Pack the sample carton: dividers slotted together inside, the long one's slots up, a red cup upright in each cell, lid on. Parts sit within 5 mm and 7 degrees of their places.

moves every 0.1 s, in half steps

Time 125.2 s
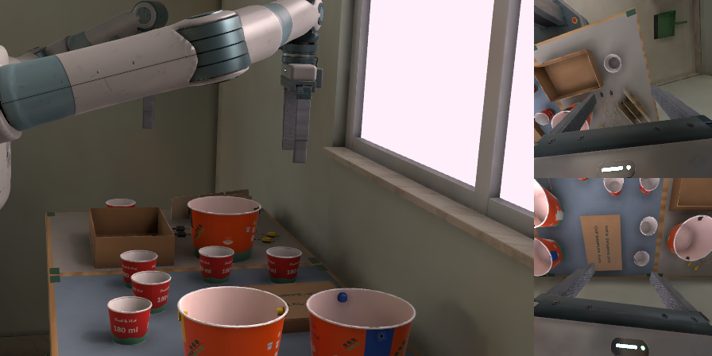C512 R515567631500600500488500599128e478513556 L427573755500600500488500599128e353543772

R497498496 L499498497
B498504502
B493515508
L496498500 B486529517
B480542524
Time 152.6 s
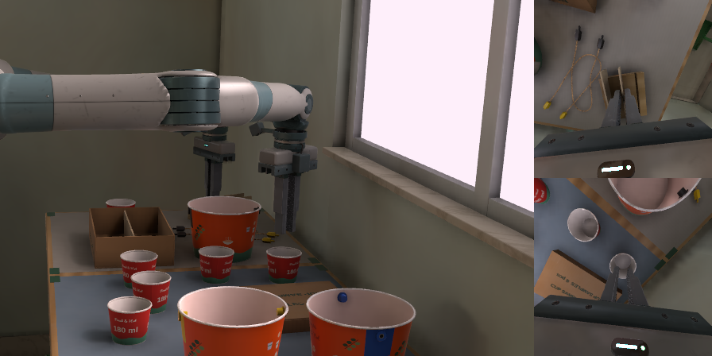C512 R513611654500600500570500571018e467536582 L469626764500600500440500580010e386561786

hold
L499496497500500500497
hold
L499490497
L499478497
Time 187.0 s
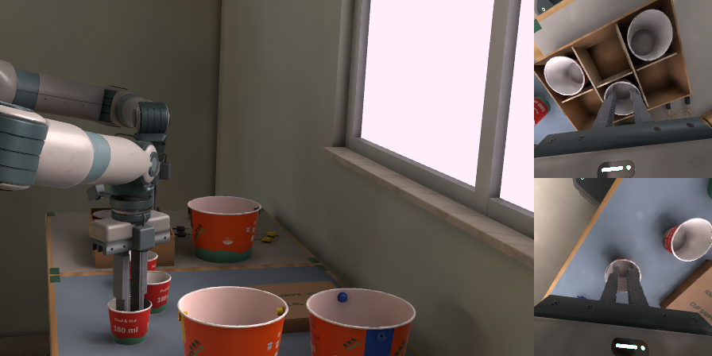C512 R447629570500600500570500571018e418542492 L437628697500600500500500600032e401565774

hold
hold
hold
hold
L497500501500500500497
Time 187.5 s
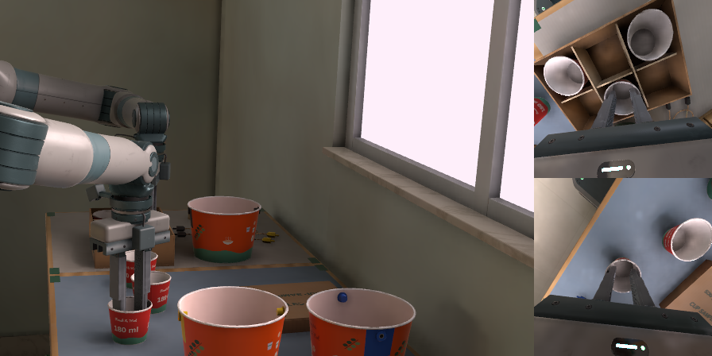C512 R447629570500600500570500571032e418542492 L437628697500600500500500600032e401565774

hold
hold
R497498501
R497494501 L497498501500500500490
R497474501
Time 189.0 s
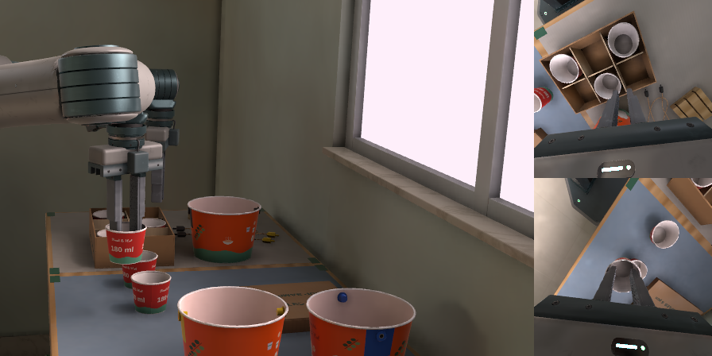C512 R439604604500600499570500571032e445524521 L441610710500600500500500600019e396553781

R460494650 L541488634
R461496649 L535490615501500498500
R461498649 L526492588
R461498649e546484675 L515496553
R460500646
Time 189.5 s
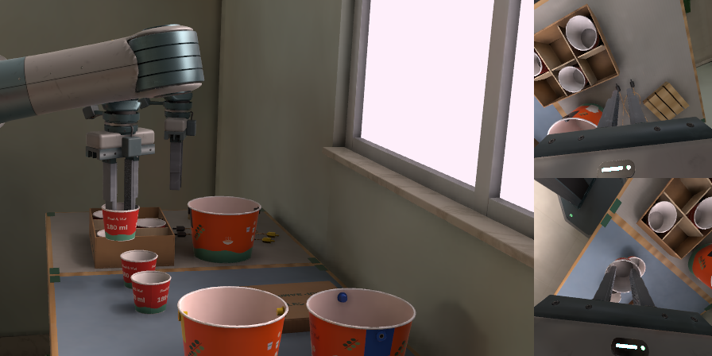C512 R432603632500600499570500571032e461518559 L448608731500600499501501600019e385551789

R462500647
R462502647
R462506647e499506662
R462508647e488506656
R463512645e479512652
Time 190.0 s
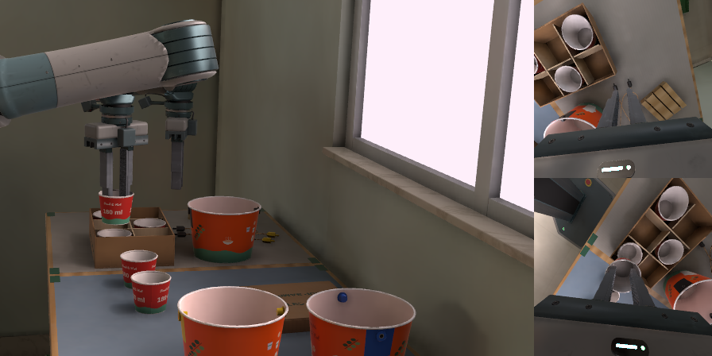C512 R423604667500600499570501571032e463517596 L449608734500600500500500600019e385551789

R463514641e473518642
R469512619
R477510592
R487504554
R495502522
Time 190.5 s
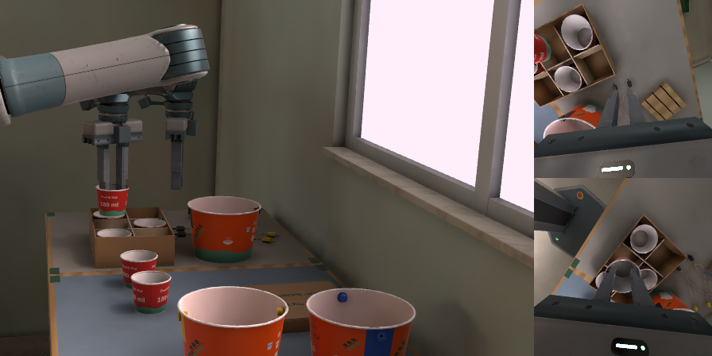C512 R417607691500600499570501571032e458520620 L449608734500600500500500600019e385551789

hold
hold
hold
hold
hold
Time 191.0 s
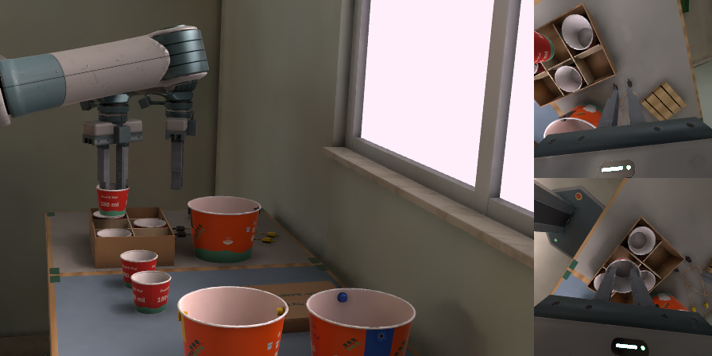C512 R417607692500600500570500571032e458521620 L449608734500600500500500600019e385551789

hold
R500498496 L499496493
hold
hold
hold
hold
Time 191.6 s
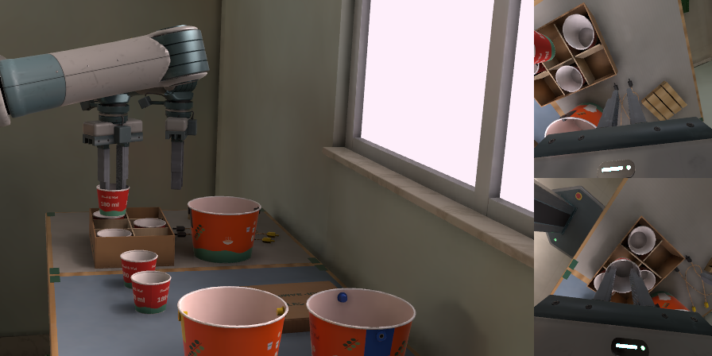C512 R417607692500600500570500571032e458521620 L449608733500600500500500600019e385551788

R496528498
R495562497
R493596496
R495604497
R495586497
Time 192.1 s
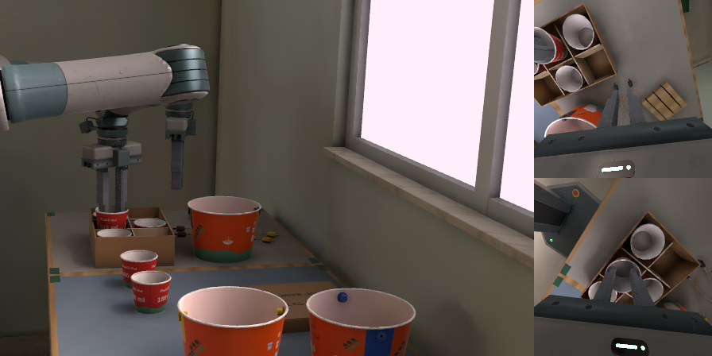C512 R416622692500600500570500571032e458529622 L449608733500600500500500600019e385551788

R495558497 L499498497
R497530496
R499514497
hold
R500502500500500500497
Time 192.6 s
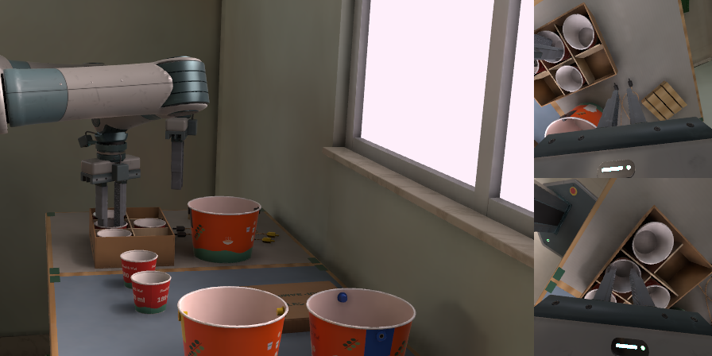C512 R416628692500600500570500571031e459535623 L449608733500600500500500600019e385551788

hold
R498500499
hold
R497496496501500498489
hold
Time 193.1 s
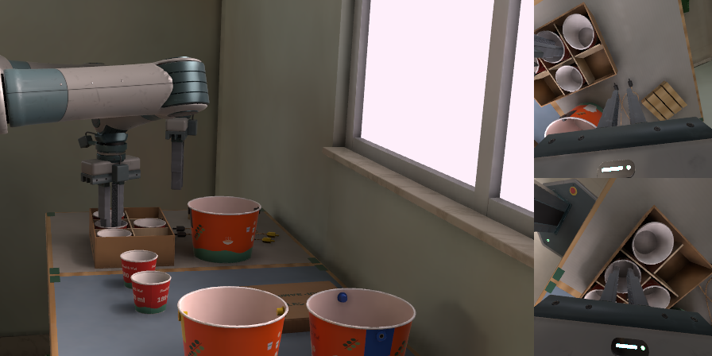C512 R416628692500600500570500571018e459535623 L449608733500600500500500600019e385551788

R499496497
R499486497
R499470497e501480494
R499446497e500464491
R501426494e498446486
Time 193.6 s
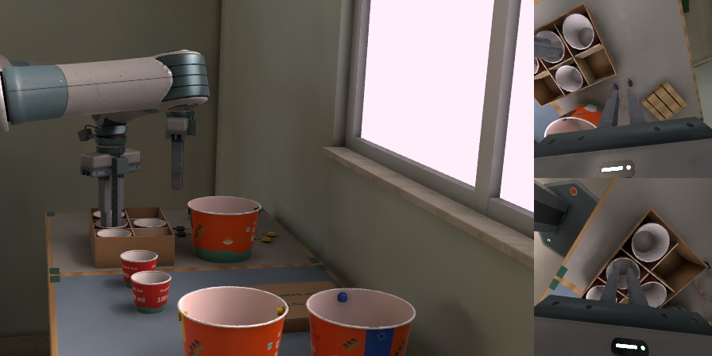C512 R416623692500600500570499571018e459532623 L449608733500600500500500600019e385551788

R510410467
R524406433
R539422396
R550446370 L499498493
R557466356 L496498469500504500500
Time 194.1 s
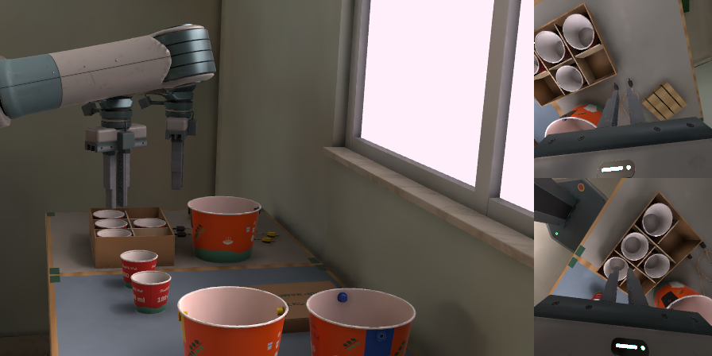C512 R422608678501600501570499571018e462520606 L449608733500600500500500600019e386551788

R560472351e518484327 L494500438500510500500
R558472350e506486325 L491500396500516500500
R556472349e494490321 L487502365500520500500
R556472349e482496319 L487504344500524500500
R558474350e468500319 L485504339500526500500e595504414
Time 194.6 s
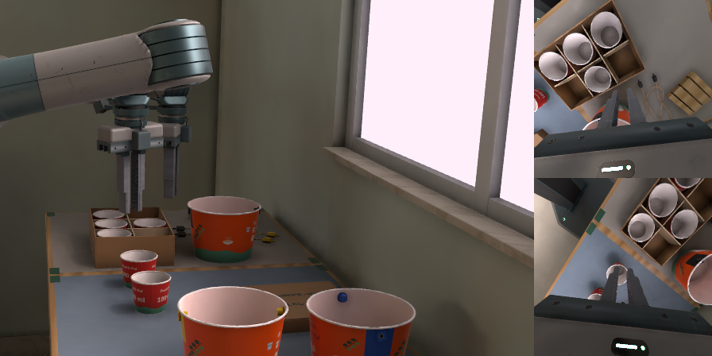C512 R435601643500600501570499571018e463517568 L447609709500600500513500599019e397552780

R558474350e456506321 L486504337500526500500e597504404
R557472352e444510326 L486502337500526500500e596502394
R557472352e432514332 L486502337500526500500
R557472352e423518340 L485504339500524500500
R557472352e415524352 L485504339498524499500
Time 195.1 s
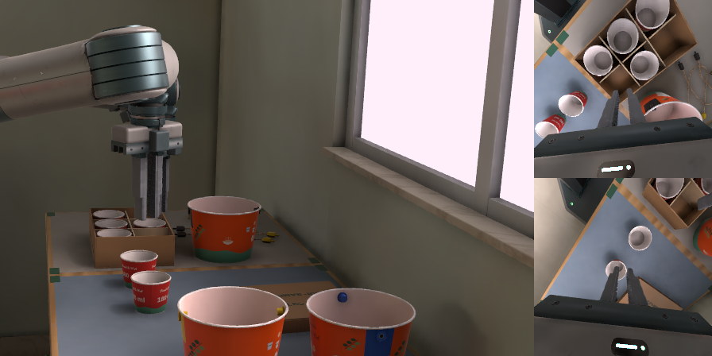C512 R448596612500600501570499571018e450519530 L444610674500600501532499595019e417553757

R554472357e414530367 L485504339498524499500
R546476377e422524394 L485504339497526501500
R537480404 L485502343499526502500
R523488442 L486502366498522499500
R511492474 L488502397498516499500
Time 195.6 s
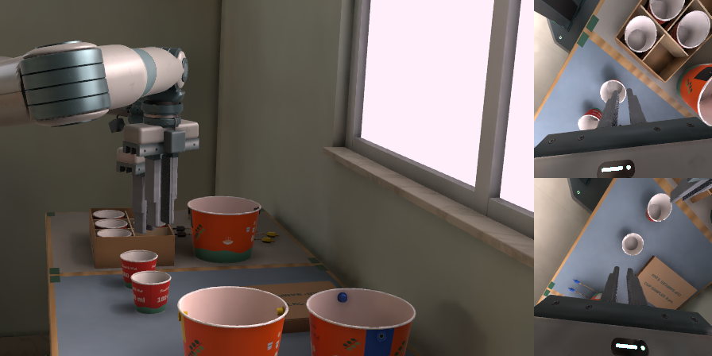C512 R457592589500600501570499571018e434524508 L442611642500600501548499588019e431553727

L491500439
L494500472498504499500
L497498492
hold
hold
hold
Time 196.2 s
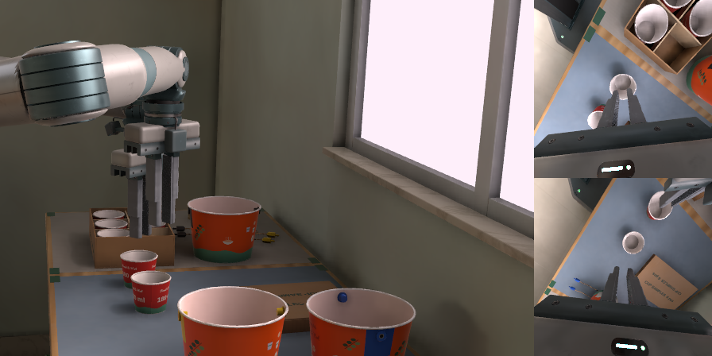C512 R457592589501600500570499571018e434524508 L441611636500600500550500586019e432554720

hold
hold
R497498505 L497498505
hold
R497498505
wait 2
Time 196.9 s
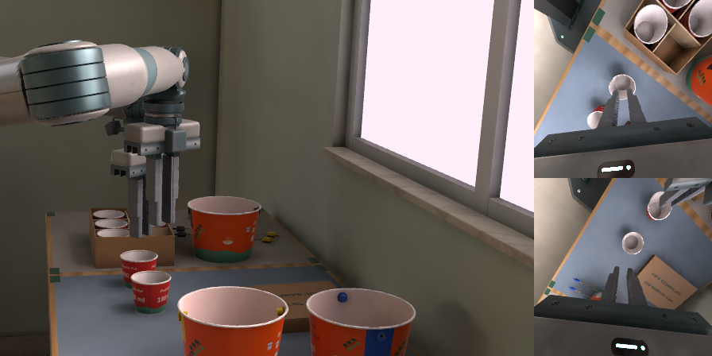C512 R457592590501600500570499571018e434524508 L441611637500600500550500587019e432554721

hold
L497522501
L496546500
L496574500
L495586502
L495576502
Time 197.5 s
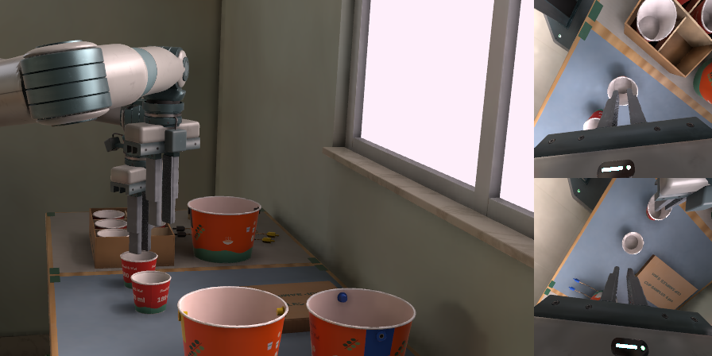C512 R457592590501600500570499571018e434524508 L441622636500600500550500587019e431560721

L496556500
L497528501
L497512501500502500516
hold
hold
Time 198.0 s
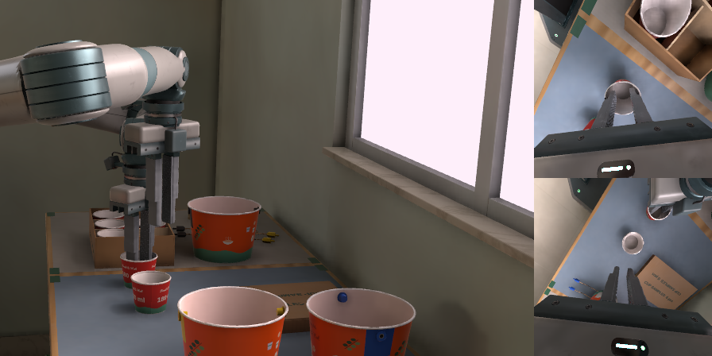C512 R457592590501600500570499571018e434524508 L440629637500600500551500586032e431565721

hold
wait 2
L497494501
L497474501
R495500504 L498446504
R492516516 L496410521
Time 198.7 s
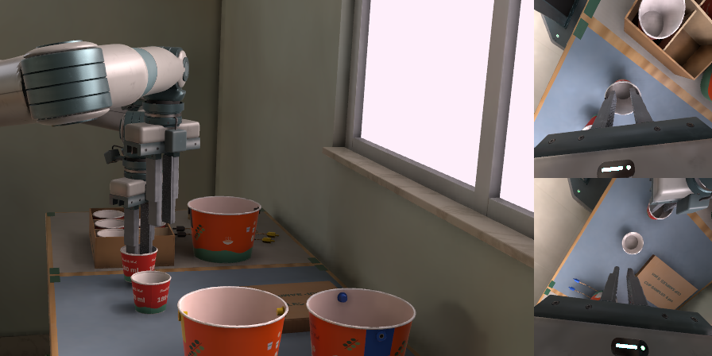C512 R457592590501600500570499571018e434524508 L440626636500600500551500586032e431563721

R485538533 L492388545
R477568558 L488394588
R472588576 L483418624
R472588576e560524567 L480446650
R475572561 L478462660e437474646
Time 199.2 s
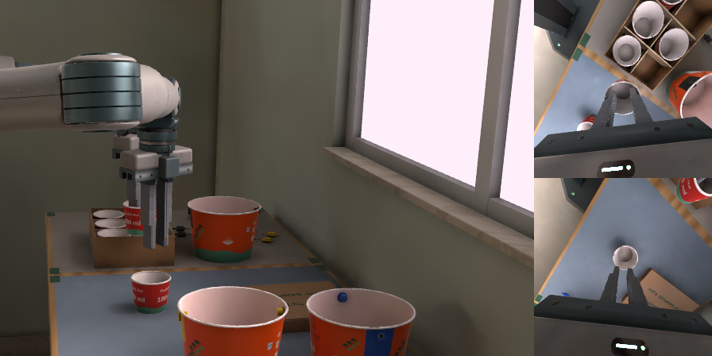C512 R453607602500600500570500571018e444527518 L438606658501600500551500586032e427552738

R483542536502500501500 L477476662
L477486662
L476496663
L477504664
L477512664
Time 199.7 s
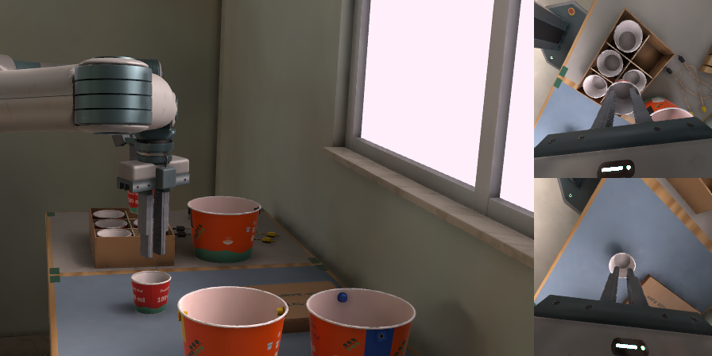C512 R451611605500600500570500571018e447529522 L434604689500600500551500586032e408550769

L479516661
L481516639
L484512609
L488508566
hold
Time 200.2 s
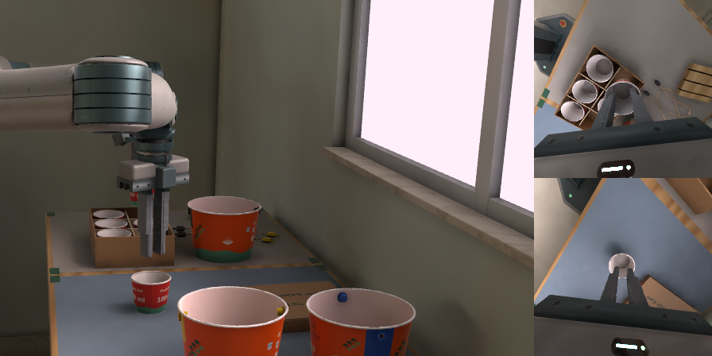C512 R451611606500600500570500571018e447529522 L431607717500600499551500586032e387552788

L498500508
hold
hold
hold
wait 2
L499498497
